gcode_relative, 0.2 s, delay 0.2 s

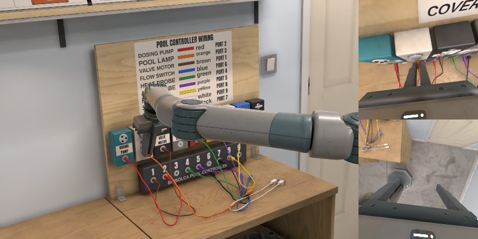R 422 -377 561, 0 0 -100, 0 -100 0, 128. L 811 458 182, 40 0 -91, 0 -100 0, 10. Base. Camera -642 1185 783, 82 -49 -29, -53 -85 -5

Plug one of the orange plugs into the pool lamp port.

T2 G91 G1 X-4.1 Y-0.7 Z-0.3 A0.0 B0.0 C0.0 S0.0
